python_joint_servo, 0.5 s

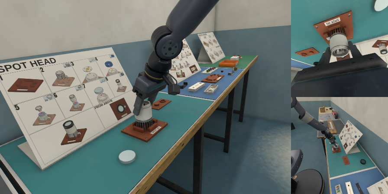R joints -26 45 93 -30 20 49, 554 203 82, 44 3 -90, -7 100 0, 57. Torso joints 502. Base. Camera 188 565 308, 65 -67 -35, -74 -67 -8
arm.servo_j([-0.460, 0.792, 1.617, -0.519, 0.350, 0.849])
arm.gripper.move(0.057)
torso.move(0.502)
base.move(0.000, 0.000, 0.000)

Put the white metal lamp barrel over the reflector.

arm.servo_j([-0.556, 0.863, 1.468, -0.646, 0.690, 1.557])
arm.gripper.move(0.048)
base.move(0.000, 0.000, 0.001)
